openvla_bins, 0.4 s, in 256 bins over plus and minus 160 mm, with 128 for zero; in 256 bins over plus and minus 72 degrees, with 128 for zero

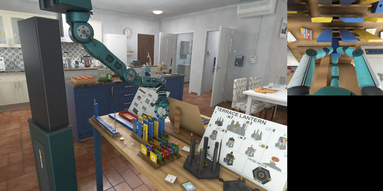R 131 155 1201, 3 95 30, -10 -30 95, 15, tips 0 -15 151, 12 7 150, -16 9 152. Base. Camera 589, 2 -97 -25

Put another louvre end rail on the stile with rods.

129 102 121 128 128 128 1 128 128 128 128 128 128 128 128 128 128 128 128
